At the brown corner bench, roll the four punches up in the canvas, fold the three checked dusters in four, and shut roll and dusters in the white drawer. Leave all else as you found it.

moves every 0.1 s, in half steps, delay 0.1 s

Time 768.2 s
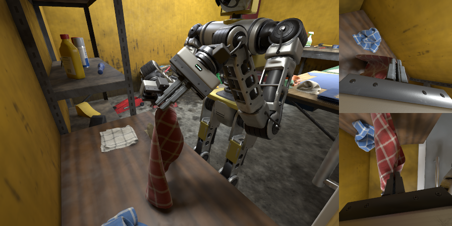C528 R499554350525543413588528539003e506566457 L494538331426558465432436536004e571568360

R492486502507516523500 L512500496515482507500
R492486502506514525500 L512498496516482508500
R495486501506514525500 L513498494516482508500
R493484500506516525500 L513498494516482508500
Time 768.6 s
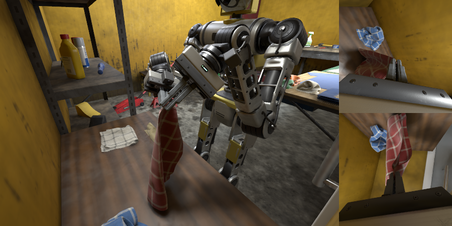C528 R497551351509549413586541532003e505565457 L497538330428558463432430521004e570568362

R493482500509514524500 L512500496516484508500
R491480499509514524500 L511500493515484509500
R491480499509514524500 L511500493515482509500
R490480496509514524500 L513500494515482509500e489504519
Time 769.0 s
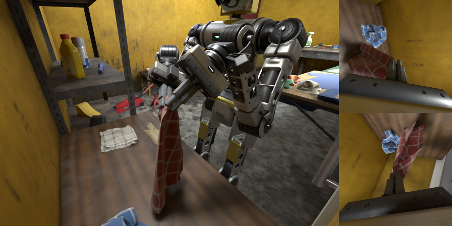C528 R495548351490554416580554525003e504562454 L499538329429558460435424503004e569569365

R489480498509514524500 L514498492514482508500e489502519
R488478497508514526500 L513500494515484509500
R489476495508514526500 L513500494515484509500
R490478494509514524500 L511500493516484508500
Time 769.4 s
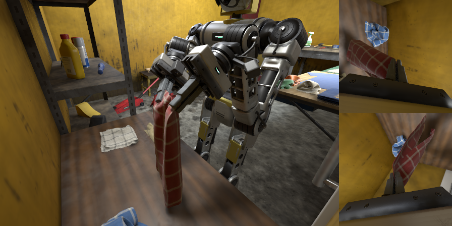C528 R493543350471555422571567521003e503558449 L502537327430558458442420486004e567570369

R489476495507514523500 L512498491515484507500
R490480496506510520500 L510500495512486507500
R495486497505508515500 L507500497509490505500
R497492498 L504500498505494503500
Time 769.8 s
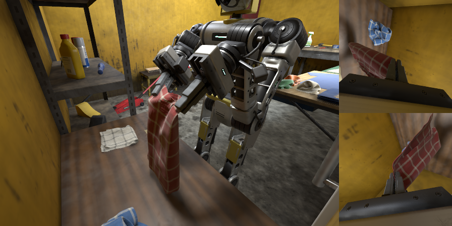C528 R491538349453553429559578518003e502552444 L505537326432559456450419470004e565570371

hold
hold
hold
hold
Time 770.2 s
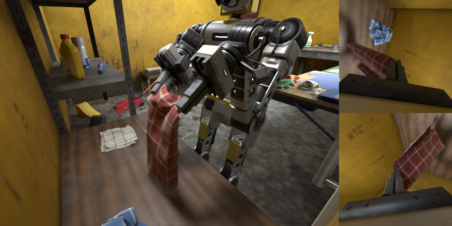C528 R490537349451552430559579518003e502552443 L505537325432559456451419468004e565570371

hold
hold
hold
hold
